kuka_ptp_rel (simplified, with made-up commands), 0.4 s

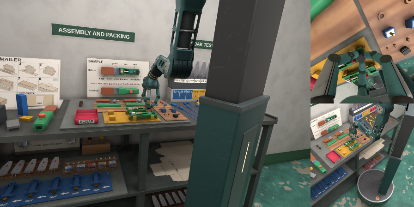R joints 34 3 93 24 -68 140, 405 -169 71, -5 1 -100, -100 -7 5, 21, tips 0 -20 152, 13 7 152, -19 11 152. Torso joints 814. Base. Camera -313 537 357, 67 -70 -27, -70 -71 8

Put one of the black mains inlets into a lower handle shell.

PTP_REL {A1 -0.13, A2 0.29, A3 -2.01, A4 0.18, A5 1.52, A6 -0.59}
GRIP(6.3)
SET_thumb({thumb_x 0.0, thumb_y -4.4, thumb_z 2.5})
SET_index({index_x 0.9, index_y 1.0, index_z 1.4})
SET_middle({middle_x -2.5, middle_y 1.1, middle_z 2.9})
